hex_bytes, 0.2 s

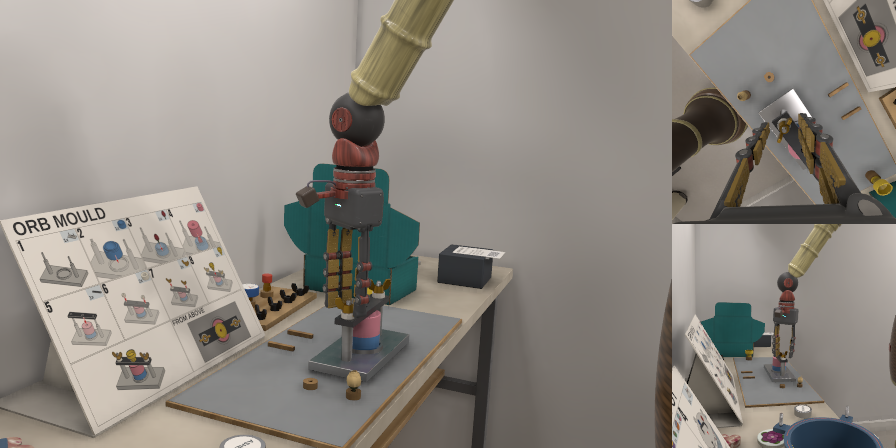R 31 311 1021, 0 100 1, -54 -1 84, 47. Camera 1259, 1 19 98, 100 -4 0

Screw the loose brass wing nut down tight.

7F880080180180A2AE9EB
